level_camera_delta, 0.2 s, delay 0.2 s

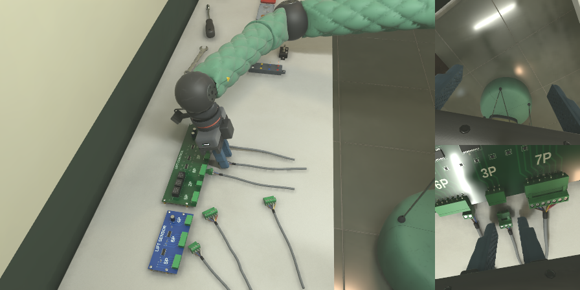R 3 710 619, 29 95 -6, 19 0 98, 27. L 381 538 188, 0 100 0, -56 0 83, 110. Camera 1532, -2 73 68, 100 2 0

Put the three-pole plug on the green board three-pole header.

R500477500503500514500 L500500500500500500500
